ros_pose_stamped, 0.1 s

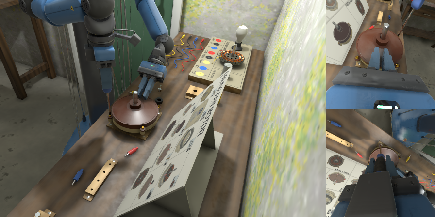R 406 -44 990, 0 0 -100, -100 6 0, 30. L 371 86 883, 62 -61 -49, -70 -72 0, 13. Base. Camera 997 -141 1395, -68 34 -65, 39 92 8
right_pose: {position: {x: 0.4061, y: -0.0442, z: 0.9905}, orientation: {x: 0.685, y: -0.729, z: 0.000, w: 0.003}}
right_gripper: {position: 0.0302}
left_pose: {position: {x: 0.3712, y: 0.0858, z: 0.8829}, orientation: {x: 0.800, y: -0.325, z: 0.466, w: 0.191}}
left_gripper: {position: 0.0128}
base: {forward: 0.0000, left: 0.0000, turn_left: 0.000}

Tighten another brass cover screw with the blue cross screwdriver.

right_pose: {position: {x: 0.4051, y: -0.0442, z: 0.9887}, orientation: {x: 0.503, y: -0.864, z: 0.001, w: -0.002}}
right_gripper: {position: 0.0000}
left_pose: {position: {x: 0.3703, y: 0.0849, z: 0.8788}, orientation: {x: 0.803, y: -0.327, z: 0.461, w: 0.191}}
base: {forward: 0.0000, left: 0.0001, turn_left: 0.000}
